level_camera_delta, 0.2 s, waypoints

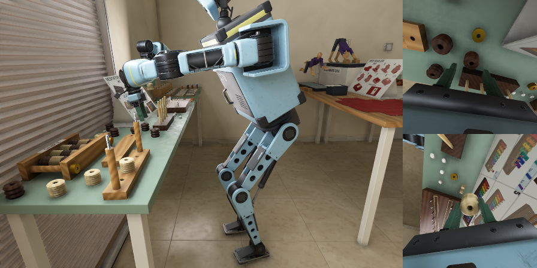R -312 128 1349, 0 100 1, -86 1 -50, 40. L -298 259 1079, 21 98 0, 0 0 100, 60. Base. Camera 1109, -1 32 95, 100 5 0

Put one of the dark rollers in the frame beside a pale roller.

R500500500500500500490 L499502502501499500500
